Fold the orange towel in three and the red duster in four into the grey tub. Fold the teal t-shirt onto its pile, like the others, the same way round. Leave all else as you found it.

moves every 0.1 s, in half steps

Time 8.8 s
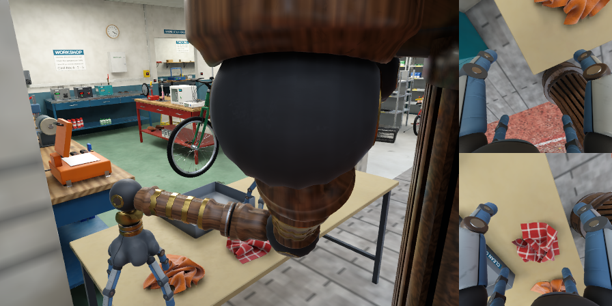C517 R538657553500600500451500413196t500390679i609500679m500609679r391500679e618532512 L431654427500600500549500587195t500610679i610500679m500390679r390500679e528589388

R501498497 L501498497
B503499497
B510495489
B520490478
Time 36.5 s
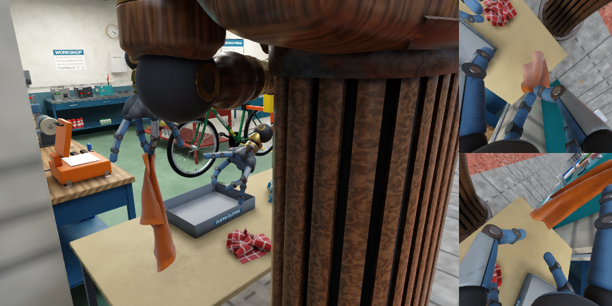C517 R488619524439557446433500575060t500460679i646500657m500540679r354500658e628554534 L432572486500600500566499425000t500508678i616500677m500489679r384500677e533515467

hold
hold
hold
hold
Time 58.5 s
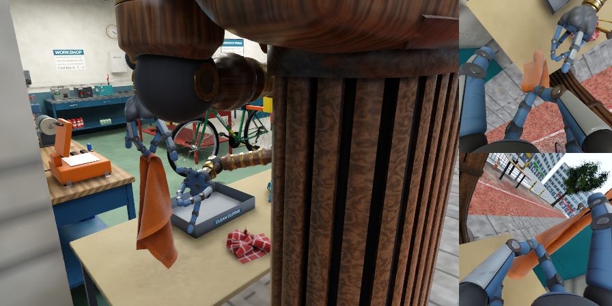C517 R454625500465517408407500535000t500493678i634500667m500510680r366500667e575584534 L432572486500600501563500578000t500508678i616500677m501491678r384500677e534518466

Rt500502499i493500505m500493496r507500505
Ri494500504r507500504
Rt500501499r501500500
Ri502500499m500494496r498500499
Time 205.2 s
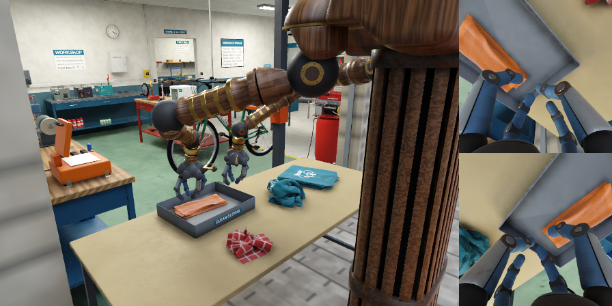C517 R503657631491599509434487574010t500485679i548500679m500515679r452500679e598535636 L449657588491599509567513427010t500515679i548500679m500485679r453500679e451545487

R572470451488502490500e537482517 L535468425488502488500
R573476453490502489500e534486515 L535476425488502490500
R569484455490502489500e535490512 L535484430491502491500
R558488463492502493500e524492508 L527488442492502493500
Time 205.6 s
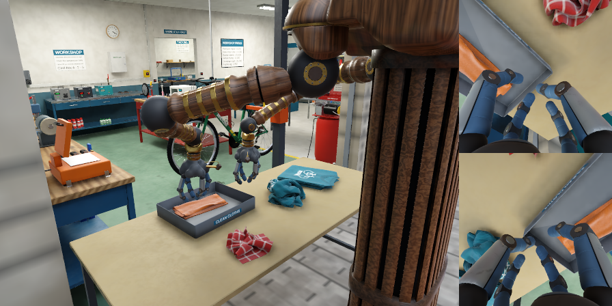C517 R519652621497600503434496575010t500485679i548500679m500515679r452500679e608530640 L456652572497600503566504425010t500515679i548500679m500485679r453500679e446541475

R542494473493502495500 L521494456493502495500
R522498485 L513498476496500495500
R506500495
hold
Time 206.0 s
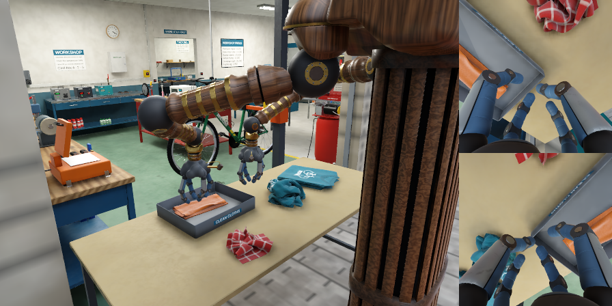C517 R523652618499600500435499576010t500485679i548500679m500515679r452500679e611529641 L458652568499600500566501425010t500515679i548500679m500485679r453500679e445541472

hold
hold
hold
R504498489500490500500t500495500i580500492m500505500r420500492 L513498489500508500500t500505500i581500492m500495500r419500492
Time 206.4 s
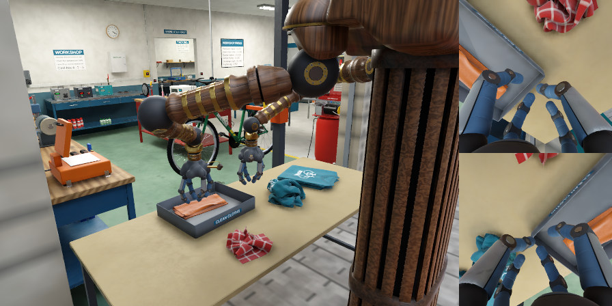C517 R523652618499600500434500575010t500485679i549500680m500515679r450500680e611529641 L458652568499600500566500424011t500515679i549500679m500485679r451500679e445541472

R505498482500480500500t500489500i589500486m500511500r411500486 L522500482500516500500t500511500i589500486m500489500r411500486
R506500472500472500500t500484500m500516500 L531500476500520500500t500516500i574500482m500484500r426500482
R506500468500466500500t500483500i528500485m500518500r472500486 L539500470500526500500t500517500i528500486m500482500r472500486
R507502463501464502500t500487500i516500489m500514500r484500489e483496497 L541502466500528500500t500513500i515500489m500486500r485500489e497494488
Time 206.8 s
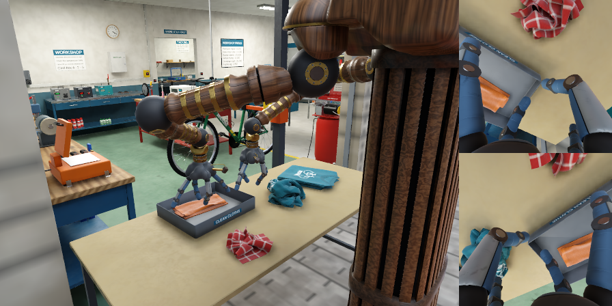C517 R524652612499600500418499558045t500467679i635500666m500531679r365500666e610529641 L465652562499600500551500414045t500533679i636500666m500468679r364500666e445540469

R507504463501464502500i511500492r488500491e482494495 L541504466502528499500t500507500i511500491r488500491e497496488
R507506465500462500500i509500493 L540504467502530499500e497496490
R507506465500462500500 L540506467500530500500
R508506462500464500500 L540508469500528500500
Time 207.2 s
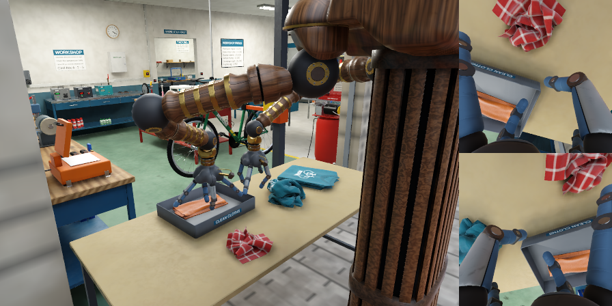C517 R525654604499600500405499532056t500462679i646500658m500537679r354500658e607528640 L474654555499600501530502405055t500538679i645500658m500463679r354500658e444538465

R507508465500464500500 L540510467500528500500
R507508465498464501500e481502494 L538510468500528500500
R508508462498464501500e479500493 L537510466499528498500
R507510463500462500500e479502493 L537510466499528498500
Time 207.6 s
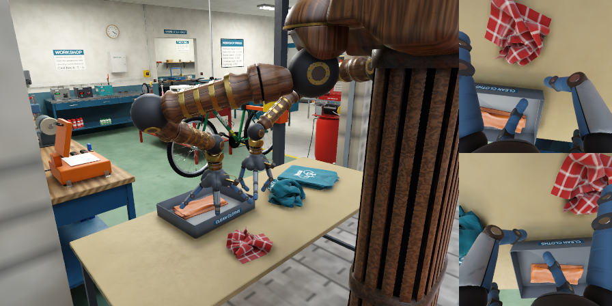C517 R526656597499600499400499504056t500462679i646500658m500537679r354500658e604528639 L482656548500600502509502400056t500538679i645500658m500462679r354500658e443538462

R507512463500462500500e478508491 L537512466500528500500
R508512462501464502500e478506491 L536512469500528500500
R508512462501464502500e478506491 L535512467500528500500
R508514462498464501500e475504490 L535514467500530500500
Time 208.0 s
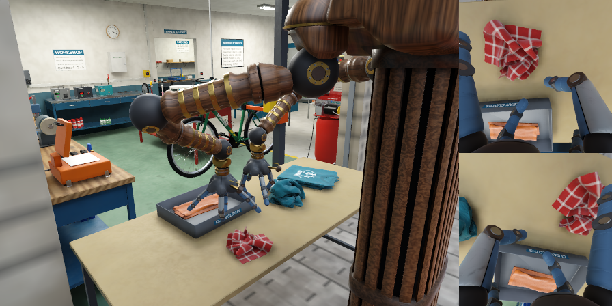C517 R527659588498600499403498475056t500462679i646500658m500537679r354500658e599528638 L489659541500600502486502401056t500538679i645500658m500462679r354500658e443538461

R507514463498464501500 L534514465500530500500
R507514463500464500500 L534514465500528500500
R507516461500464500500 L532516466502528499500e499496503
R507518461500464500500 L532520466502528499500e502500508
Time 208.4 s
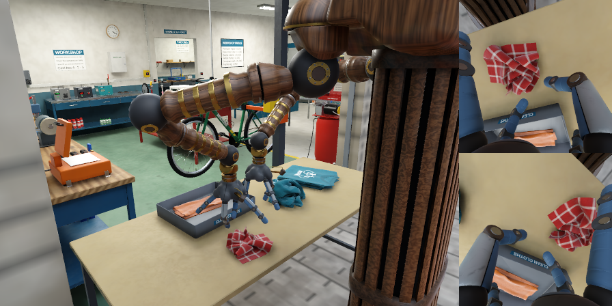C517 R528663580498600498414498448056t500462679i646500658m500537679r354500658e594529635 L496663533501600503464503407056t500538679i645500658m500462679r354500658e443538461

R508522462500464500500 L532522464500528500500
R508528462501462502500 L532528466500528500500
R507532461499462503500e494546487 L531532467500528500500
R509536460498464501500e496552487 L531536467500528500500
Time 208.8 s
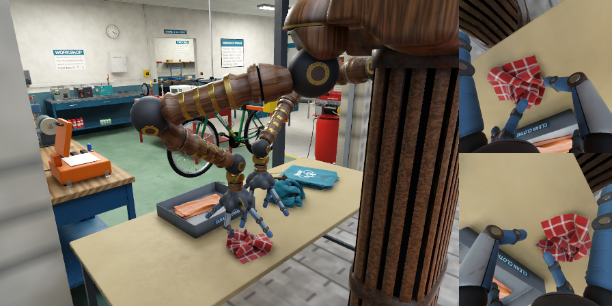C517 R529670572498600497433497426056t500462679i646500658m500537679r354500658e589535632 L503670526501600503445503417056t500538679i645500658m500462679r354500658e443540462

R508540462500466500500e482538482 L531540467500528500500
R507540465501466502500e484540481 L529540468500526500500e509534496
R506536468501470502500e499548485 L524536472500522500500e511546477
R505528473500478500500e498538487 L519526480500518500500e509532487
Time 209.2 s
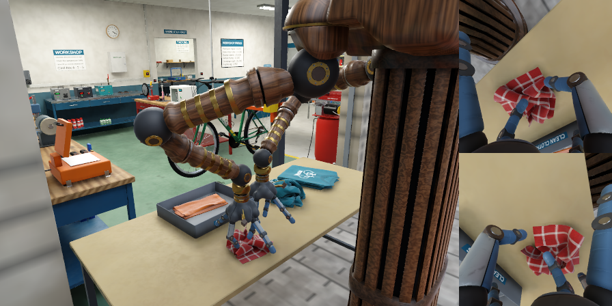C517 R530679564499600497453497412056t500462679i646500658m500537679r354500658e587544628 L508679520502600503430504429056t500538679i645500658m500462679r354500658e445547460

R505518482500484500500 L515518486500512500500e505514502
R505508491 L510510493500506500500e503506505
R504502498
hold
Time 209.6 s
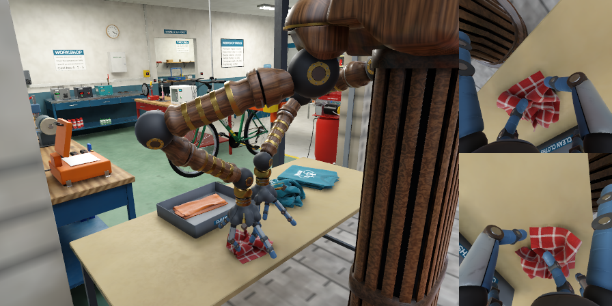C517 R531681563499600497458497410056t500462679i646500658m500537679r354500658e586547627 L509681519502600503427504432056t500538679i645500658m500462679r354500658e446549460

hold
R502498499
hold
hold
L503500501
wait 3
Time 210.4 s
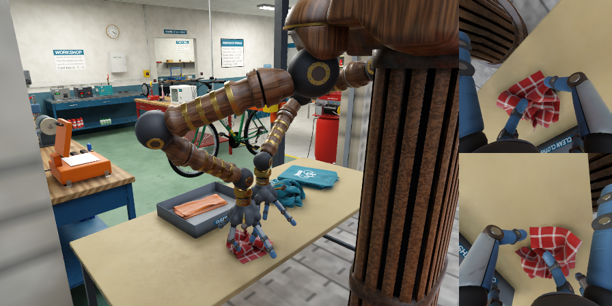C517 R531680562499600497457497410056t500462679i646500658m500537679r354500658e586547627 L509681519502600503427504432056t500538679i645500658m500462679r354500658e446549460

R502518499 L504516498
R502536499 L503534496
R503542501e515544490 L503542496
R503540501e527554491 L505542496e514540488
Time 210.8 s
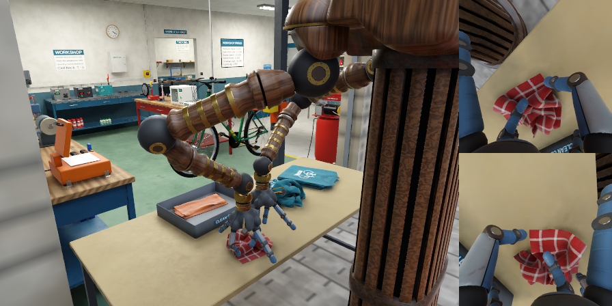C517 R530687563499600497457497410056t500462679i646500658m500537679r354500658e587552625 L509687518502600503427504432056t500538679i645500658m500462679r354500658e448554460

R504542500e522548489 L505540497e520552472
R502538499499500503500e507534488 L505536497498500501500e517544480
R501522497 L505522496
R502506499 L504506498500500500500
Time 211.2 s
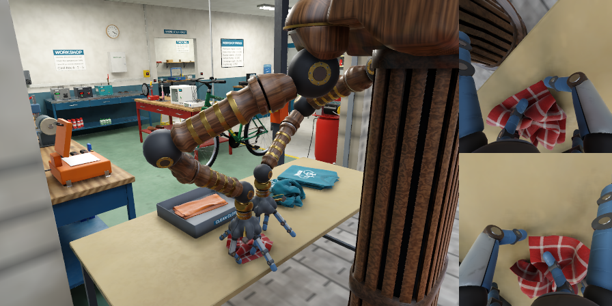C517 R531695562499600497457496410056t500462679i646500658m500537679r354500658e590560623 L510695518502600502427503432056t500538679i645500658m500462679r354500658e451562456

hold
hold
hold
R502500499 L502500499
R502502499 L502502499
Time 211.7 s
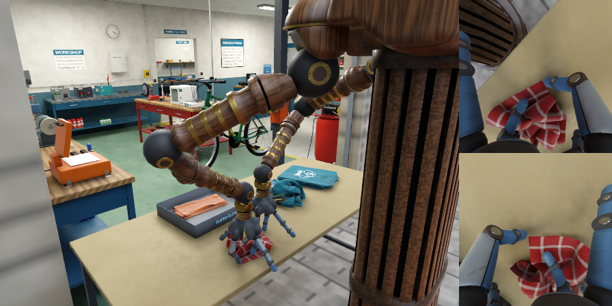C517 R530695563498600497457496410056t500462679i646500658m500537679r354500658e590560623 L510695518503600502427503432056t500538679i645500658m500462679r354500658e451562456

hold
hold
R503500501 L502500499
R503502501 L502502499
R502502499
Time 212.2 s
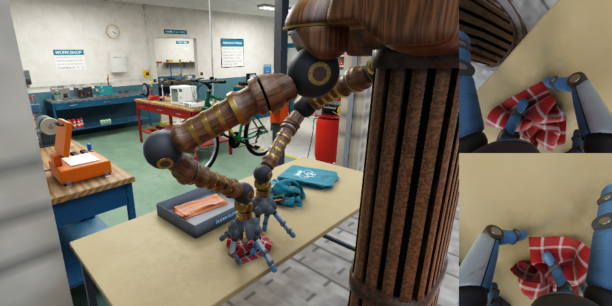C517 R530696563498600497457496410056t500462679i646500658m500537679r354500658e590561623 L510696518503600502427503432056t500538679i645500658m500462679r354500658e451563456

R502502499 L503500501
R502502499 L503500501
hold
R504502498 L502502499
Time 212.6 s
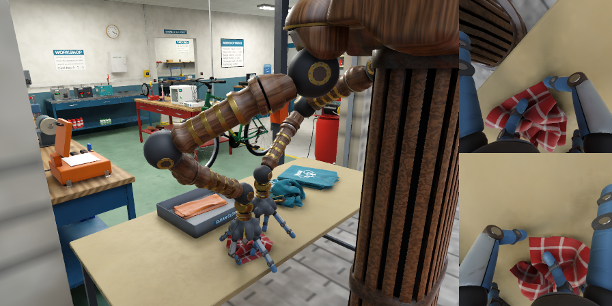C517 R530696563498600497457496410056t500462679i646500658m500537679r354500658e590561623 L510696518503600502427503432056t500538679i645500658m500462679r354500658e451563456

hold
R504504498 L504502498
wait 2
Rt500499501 L503502501
hold
